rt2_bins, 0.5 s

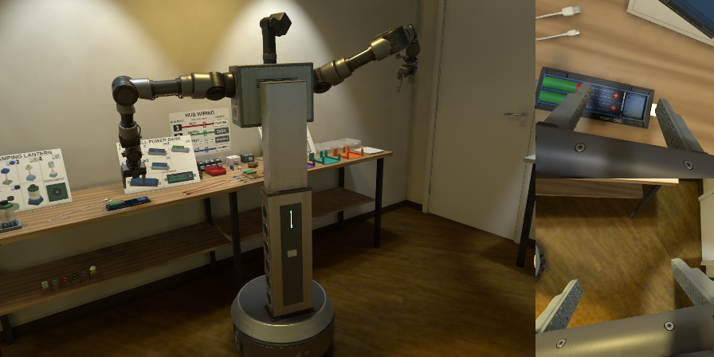R 102 -780 511, 41 -14 -90, 36 -88 30, 110. L 272 671 99, 46 12 -88, 24 -97 -1, 80. Base. Camera -1634 553 623, 92 -28 -28, -31 -95 -4

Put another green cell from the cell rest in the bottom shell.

0 128 128 128 128 128 128 0 177 49 135 129 128 127 70 128 128 128
